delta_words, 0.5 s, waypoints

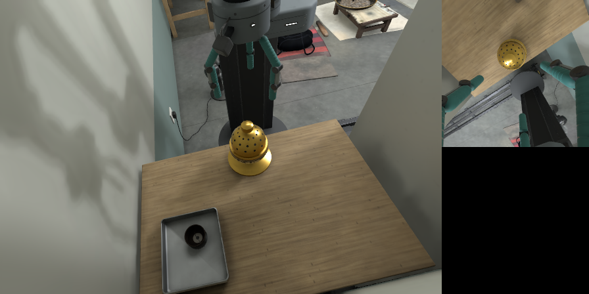R 11 363 432, 1 100 0, -95 1 -32, 128. Base. Camera 597, -11 81 58, 99 14 0

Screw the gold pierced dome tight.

done
